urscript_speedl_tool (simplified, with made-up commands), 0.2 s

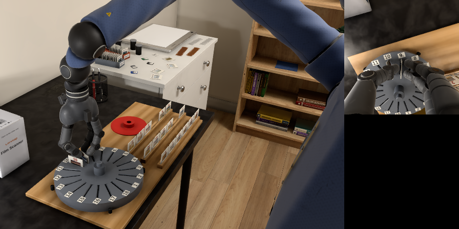R -222 627 853, 1 100 1, 69 -2 72, 10, tips 0 -17 176, 15 16 178, -15 16 178. Camera 700, 3 50 87, 100 -7 0

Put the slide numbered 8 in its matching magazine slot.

speedl(in_tool([-0.007, 0.027, -0.054, 0.00, -0.01, 0.09]), a=5)
rq_move(237)
set_thumb([0.000, 0.000, 0.000])
set_index([0.000, 0.000, 0.000])
set_middle([0.000, 0.000, 0.000])
